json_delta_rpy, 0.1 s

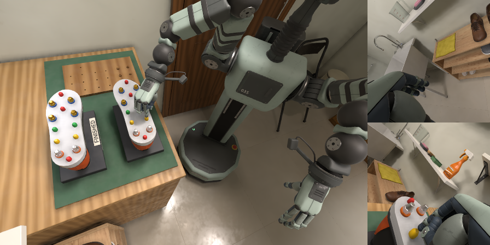R 444 -337 203, 30 7 -95, 95 -12 29, 0, tips 18 37 68, 15 40 104, 5 37 63, -9 34 56. L 545 136 250, 0 0 -100, -100 0 0, 81, tips 13 10 103, 18 -89 104, 3 -89 105, -11 -90 102. Base. Camera 750 -158 737, -53 -8 -84, -38 91 15

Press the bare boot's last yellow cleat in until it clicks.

{"right": {"position": {"x": 0.3, "y": 0.3, "z": -3.6}}}
